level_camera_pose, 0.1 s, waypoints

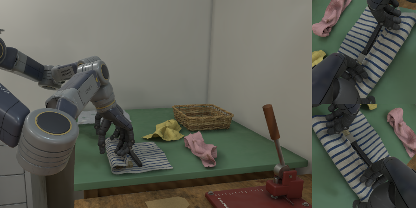R -129 323 828, -21 97 -16, 77 26 58, 36, tips 15 21 124, 21 72 125, 4 72 125, -13 73 122, -27 75 109. L -170 324 981, -26 97 4, -95 -26 14, 36, tips 15 -21 124, 21 -73 125, 4 -72 125, -13 -72 122, -28 -75 109. Base. Camera 385, 0 21 98, 100 -2 0
R468581457479597484577526558036t500500500i500500500m500500500r500500500l500500500 L458581495474597504405474514036t500500500i500500500m500500500r500500500l500500500 B500500500

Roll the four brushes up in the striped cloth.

R469583457479597485577526559036 L459583495474597504404474514036
